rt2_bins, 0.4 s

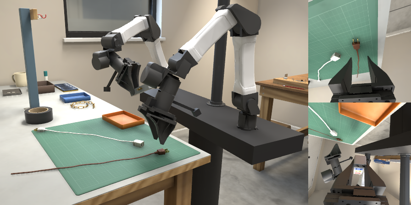R 362 -33 149, -39 76 -52, -88 -48 -4, 29. L 399 259 58, 44 2 -90, 3 100 4, 45. Camera 783 965 398, -44 -86 -26, -89 45 1

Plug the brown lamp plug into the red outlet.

0 128 128 128 128 128 128 189 125 124 104 118 129 123 102
